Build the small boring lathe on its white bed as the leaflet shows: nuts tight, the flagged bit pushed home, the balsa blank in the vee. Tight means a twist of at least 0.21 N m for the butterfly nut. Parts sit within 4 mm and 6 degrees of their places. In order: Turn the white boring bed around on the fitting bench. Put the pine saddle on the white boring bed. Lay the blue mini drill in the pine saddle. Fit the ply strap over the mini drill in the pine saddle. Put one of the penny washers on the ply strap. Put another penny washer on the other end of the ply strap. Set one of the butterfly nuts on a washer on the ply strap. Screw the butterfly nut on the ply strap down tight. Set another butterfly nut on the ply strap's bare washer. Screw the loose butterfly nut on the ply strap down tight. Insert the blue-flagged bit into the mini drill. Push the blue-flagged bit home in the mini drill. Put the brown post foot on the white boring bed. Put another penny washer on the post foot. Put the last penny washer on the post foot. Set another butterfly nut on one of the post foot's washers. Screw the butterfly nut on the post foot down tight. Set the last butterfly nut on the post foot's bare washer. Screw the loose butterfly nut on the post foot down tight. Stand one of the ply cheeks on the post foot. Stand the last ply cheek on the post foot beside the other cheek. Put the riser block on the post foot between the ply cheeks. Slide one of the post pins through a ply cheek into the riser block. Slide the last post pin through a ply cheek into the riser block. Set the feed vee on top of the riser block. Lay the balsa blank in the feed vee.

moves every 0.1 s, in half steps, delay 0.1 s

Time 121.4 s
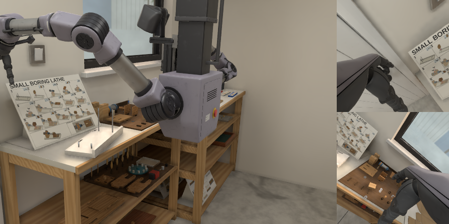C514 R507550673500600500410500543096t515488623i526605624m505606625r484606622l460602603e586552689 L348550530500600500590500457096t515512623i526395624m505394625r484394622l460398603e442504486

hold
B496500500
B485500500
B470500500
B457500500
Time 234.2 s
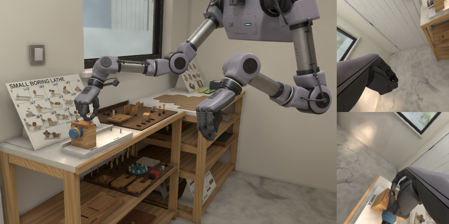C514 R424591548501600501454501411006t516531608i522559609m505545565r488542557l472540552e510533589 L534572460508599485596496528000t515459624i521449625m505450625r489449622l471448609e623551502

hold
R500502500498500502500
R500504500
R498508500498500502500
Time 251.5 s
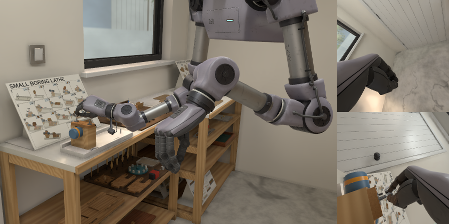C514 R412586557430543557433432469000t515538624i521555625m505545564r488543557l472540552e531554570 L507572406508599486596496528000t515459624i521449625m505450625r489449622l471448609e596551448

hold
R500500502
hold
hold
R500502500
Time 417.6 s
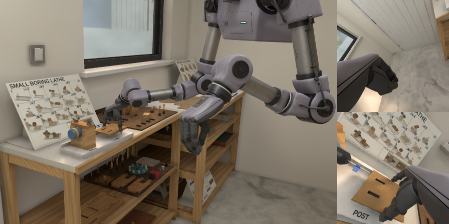C514 R439611594499600500418499557059t515496625i525596627m505545563r488542556l472540551e541554591 L521573433508599486596496526000t514459623i521449625m505450625r489449622l471448609e611551473

R500508502
R500508502498498502500
R502510500502500506500
R504508500507500510500
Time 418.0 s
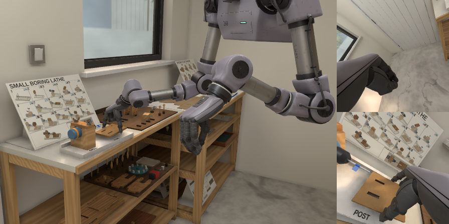C514 R439612594497600497417499556059t515496625i525596627m505545563r488542556l472540551e542554593 L521572433508599486596496526000t514459623i521449625m505450625r489449622l471448609e611551473

R504508500507500512500
R500498500498500498500
R500496502498500494500
R498498502
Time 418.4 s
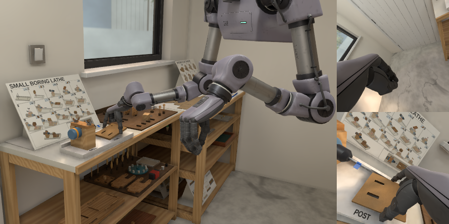C514 R439613594495600499417496556059t516496625i525596627m505545563r488542556l472540551e543554592 L521572433508599486596496526000t514459623i521449625m505450625r489449622l471448609e611551473

hold
hold
hold
R500500500500500502500t501518502i498483502
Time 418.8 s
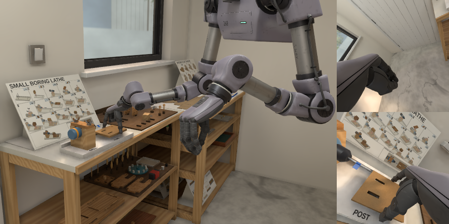C514 R439613594495600499417496556059t516496625i525595627m505545563r488542556l472540551e543554592 L521572433508599486596496526000t514459623i521449625m505450625r489449622l471448609e611551473

Rt500505501i499495501
R502496500t500499500i500501500
R500482500
R500468500
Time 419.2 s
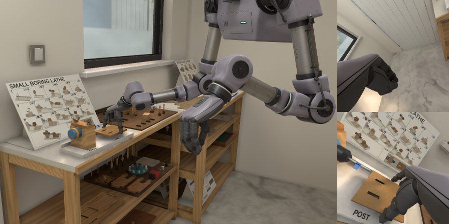C514 R440612594494600499417495556062t515494625i525596627m505545563r488542556l472540551e543554592 L521572433508599486596496526000t514459623i521449625m505450625r489449622l471448609e611551473

R500460500t500499500i500501500m500499502r500499502l500499502
R500462500t500497499i500504499m500499506r500499505l500499504
R500476500t500497499i501505499m500498507r500499505l501498505
Rt500497499m500499507r500499506l500498505
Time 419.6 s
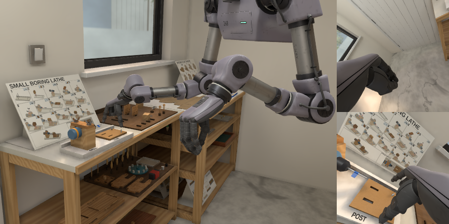C514 R439605594494600499417495556063t515493625i525598627m505543567r488541559l473539554e544554593 L521573433508599486596496526000t514459623i521449625m505450625r489449622l471448609e611551473

Ri500503499m500500505r500499505l500499504
Rm500501504r500499504l500500503
Rm500501502
Ri500503499
